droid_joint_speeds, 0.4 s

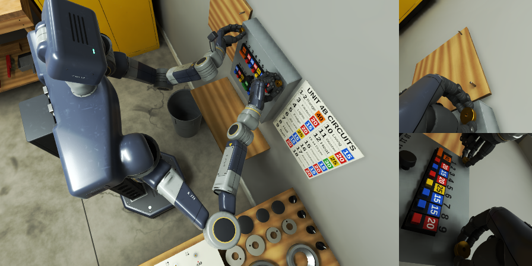R joints 62 89 -95 106 -57 -19 69, 617 -154 1332, 100 -3 0, 3 95 33, 19, tips 15 30 123, 24 63 125, 5 64 124, -10 41 63, -21 39 57. L joints -10 49 -31 92 -53 -94 146, 623 114 1335, 100 -3 -1, -3 -98 18, 18, tips 15 -32 124, 24 -64 126, 6 -67 125, -10 -40 61, -21 -39 55. Torso joints 717. Base. Camera 141 -443 1989, 20 34 -92, 90 -44 3

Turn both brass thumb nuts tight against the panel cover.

[-0.13, -1.03, 0.27, -0.08, -0.68, -0.32, 0.69, 0.97, 0.000, 0.003, -0.002, -0.001, -0.007, -0.003, 0.000, -0.007, -0.002, 0.000, 0.000, -0.007, -0.001, -0.001, -0.004, 0.82, -0.36, -0.90, 0.06, -0.80, 0.89, -0.88, 0.97, 0.002, 0.003, 0.002, 0.000, 0.000, 0.000, -0.001, 0.002, 0.000, -0.002, -0.002, -0.009, -0.001, -0.003, -0.005, 0.002, 0.000, 0.000, 0.000]
